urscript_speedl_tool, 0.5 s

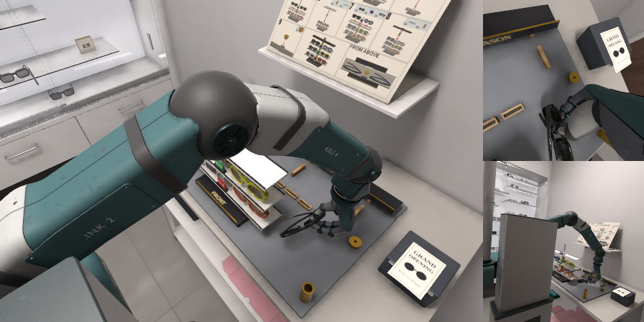R 172 635 399, -60 75 27, 61 65 -45, 4, tips 16 37 124, 21 58 124, 4 52 125. Base. Camera 712, -2 71 70, 100 3 0

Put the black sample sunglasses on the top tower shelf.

speedl(in_tool([-0.172, -0.104, -0.020, 0.09, 0.11, 0.33]), a=5)
rq_move(255)
set_thumb([0.000, 0.000, 0.000])
set_index([0.000, 0.000, 0.000])
set_middle([0.000, 0.000, 0.000])
set_base([0.000, 0.000, 0.000])
